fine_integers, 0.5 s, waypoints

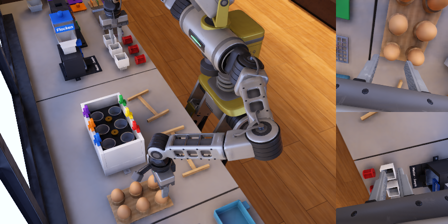R 308 -361 220, 0 0 -100, 100 0 0, 22. L 398 330 97, 0 0 -100, 0 -100 0, 53. Base. Camera 629 900 1070, -29 -64 -71, -91 41 0
30771,-36066,21967,22194,22223,82,2193,39773,32957,9672,31398,-28,27,5293,0,0,0

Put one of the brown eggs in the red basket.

30780,-36067,21970,22195,22221,84,2193,39659,33035,4948,31386,-21,-18,5293,9,4,-1
